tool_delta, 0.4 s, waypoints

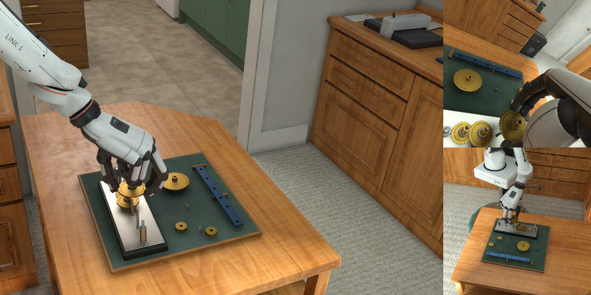R -156 669 888, 1 100 0, 100 -1 -2, 54, tips 21 29 176, 34 104 178, 9 105 177, -14 60 80, -31 59 72. Base. Camera 792, 4 53 85, 100 -7 0

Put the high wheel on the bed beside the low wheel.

R500499503500500500485t501512498i500495498m500495499r500500500l501500500 B500500500
